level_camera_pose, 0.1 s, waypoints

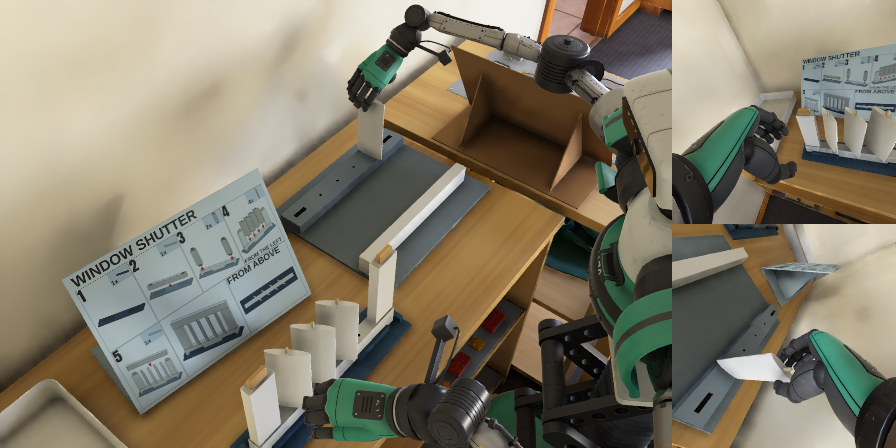R 74 981 1333, -30 93 22, -58 1 -82, 26, tips 11 27 124, 21 67 126, 4 67 126, -13 70 122, -27 73 109. L 8 867 477, -15 92 36, 98 19 -9, 44, tips 12 -17 124, 21 -76 126, 4 -77 125, -12 -77 121, -28 -79 109. Base. Camera 1174, 0 72 69, 100 0 0
R519745583470593522442501418026t500500500i500500500m500500500r500500500l500500500 L502717369485592536598519491044t500500500i500500500m500500500r500500500l500500500 B500500500

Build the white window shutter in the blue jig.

R519746583469593522442500419026i501499500m501501499 L502717369485592536598519492045t500501500m499500500r500501500l501500500
